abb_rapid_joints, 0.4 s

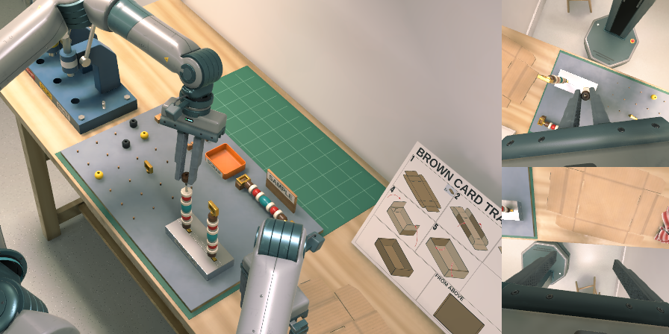R joints 111 74 -88 116 -74 107 -135, 463 -440 272, 0 0 -100, 0 -100 0, 128. L joints 108 18 -98 94 -59 82 -73, 541 -10 228, -22 -15 -97, -57 82 0, 19. Torso joints 674. Base. Camera -8 -986 1480, 40 54 -74, 84 -54 5
T_ROB_R: MoveAbsJ [111.4,73.6,-87.8,116.1,-74.2,107.4,-135.0], vmax, fine, tool0;
T_ROB_R: g_MoveTo 128.0;
T_ROB_L: MoveAbsJ [107.9,18.4,-98.2,93.9,-58.9,82.0,-73.0], vmax, fine, tool0;
T_ROB_L: g_MoveTo 19.4;
Set_torso [674.0];
Set_base [0.0,0.0,0.0];

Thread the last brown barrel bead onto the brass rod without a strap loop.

T_ROB_L: MoveAbsJ [107.2,18.4,-98.5,94.1,-59.6,81.4,-72.9], vmax, fine, tool0;
T_ROB_L: g_MoveTo 0.2;
Set_base [0.2,-0.1,0.0];
